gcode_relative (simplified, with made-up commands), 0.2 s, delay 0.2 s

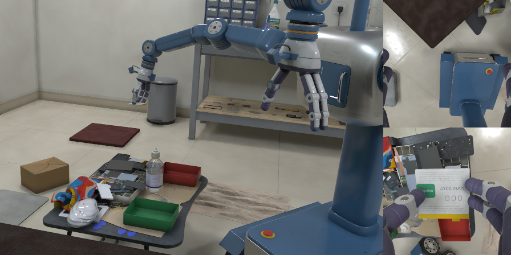R 378 -814 580, 23 -5 -97, -76 -63 -15, 48, tips 0 -35 145, 12 28 146, -12 32 147. L 546 225 817, 0 0 -100, 0 -100 0, 126, tips 0 75 145, 12 -74 147, -12 -74 147. Camera 1165 788 1025, -53 -79 -30, -84 54 7

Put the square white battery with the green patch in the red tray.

T1 G91 G1 X0.2 Y-0.2 Z12.1 A0.0 B0.0 C0.0 S33.3
T2 G91 G1 X0.6 Y-0.8 Z11.9
